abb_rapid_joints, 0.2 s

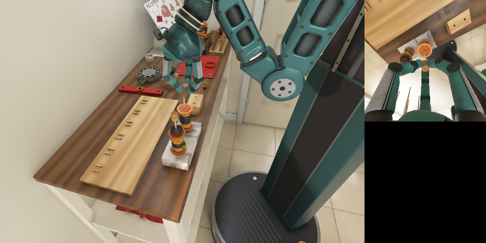R joints 37 3 143 22 -110 161, 332 -143 1048, 0 0 -100, -100 8 0, 12, tips 0 -15 152, 13 8 152, -11 6 152. Torso joints 783. Base. Camera 478 296 1356, -20 -70 -69, -94 34 -7
MoveAbsJ [37.2,3.3,143.5,21.7,-110.1,161.5], vmax, fine, tool0;
g_MoveTo 11.9;
Set_thumb [0.0,-14.9,151.6];
Set_index [13.2,7.6,151.9];
Set_middle [-11.0,6.4,151.9];
Set_torso [783.3];
Set_base [0.0,0.0,0.0];

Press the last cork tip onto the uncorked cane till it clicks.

MoveAbsJ [36.8,3.3,143.4,21.6,-110.0,161.9], vmax, fine, tool0;
g_MoveTo 0.0;
Set_thumb [0.0,-6.0,147.7];
Set_index [0.3,0.3,144.6];
Set_middle [1.9,-1.0,144.0];
Set_base [-0.2,0.0,0.0];
